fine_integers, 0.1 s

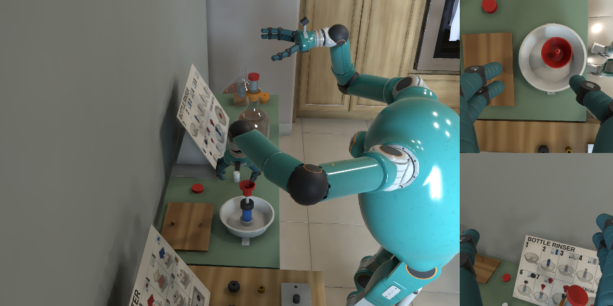R 522 -136 491, 83 55 -7, 56 -82 16, 126, tips 0 -75 146, 12 74 147, -12 74 147. L 474 255 230, 19 -34 -92, -96 -28 -10, 75, tips 0 46 145, 12 -46 147, -12 -45 147. Base. Camera -62 1506 1269, 34 -75 -57, -91 -40 -1
52153,-13634,49121,-19664,-7695,-19189,12610,0,-7489,14559,1151,7364,14674,-1152,7364,14674,47414,25460,23040,23300,-17796,5510,7459,0,4647,14546,1152,-4552,14682,-1151,-4490,14654,0,0,0

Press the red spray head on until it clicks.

52150,-13689,49106,-19674,-7685,-19196,12610,0,-7487,14560,1151,7360,14675,-1151,7360,14675,48469,28532,23205,23940,-13458,7303,7534,0,4696,14543,1151,-4607,14680,-1151,-4534,14654,-2,-4,0
